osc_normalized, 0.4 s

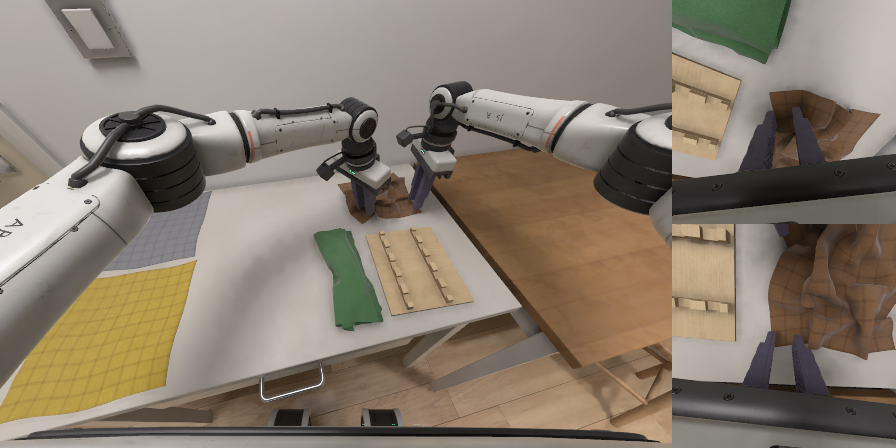R 620 -223 838, 0 0 -100, 99 13 0, 24. L 590 -79 838, 17 -18 -97, 73 68 0, 24. Base. Head 0 48. Camera 149 0 1261, 67 0 -74, 0 -100 0

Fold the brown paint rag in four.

[0.001, -0.003, -0.013, 0.000, 0.000, 0.000, 0.62, 0.002, 0.001, -0.006, 0.000, 0.007, 0.007, 0.63, 0.000, 0.000, 0.000, 0.000, 0.000]
